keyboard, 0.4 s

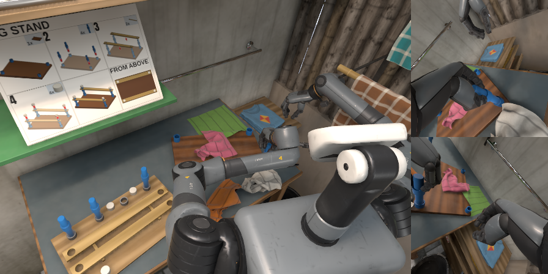R 422 755 902, 0 100 0, -91 0 40, 10, tips 17 33 124, 25 60 125, 6 60 125, -14 60 121. L 309 798 738, -6 100 7, 2 7 -100, 14, tips 17 -30 123, 25 -60 124, 6 -60 125, -13 -55 121. Base. Camera 1730, 5 71 70, 100 -7 0

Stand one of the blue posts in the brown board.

L> f9 x14
